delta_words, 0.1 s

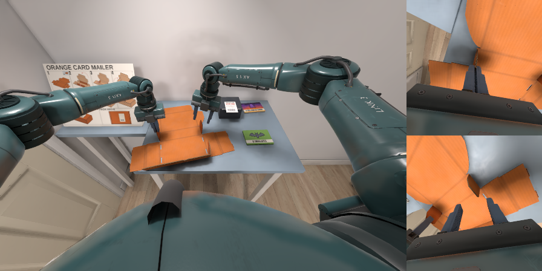R -7 409 463, -20 98 0, 96 20 -20, 53. L -217 451 436, 0 100 -3, 97 0 23, 2. Base. Head -11 49. Camera 517, 0 75 66, 100 0 0

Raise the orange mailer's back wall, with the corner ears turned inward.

R right 2 down 1 near 9 tipnear 1 cw 8 tipright 1 open 16 L right 1 near 8 tipaway 9 tipleft 2 close 2 B500500500 E499500
